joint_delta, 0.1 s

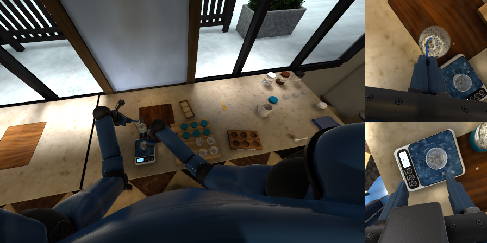R joints -36 15 86 17 -84 -43, 461 139 159, 7 41 -91, 98 -17 0, 66. L joints 10 18 91 18 -89 127, 617 241 210, 37 -25 -89, -70 -71 -9, 6. Torso joints 770. Base. Head -10 57. Camera 100 -13 922, 53 -10 -84, -18 -98 0

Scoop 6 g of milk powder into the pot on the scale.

R501500499501500499500 L491517527486453518494 B500500500 E500500
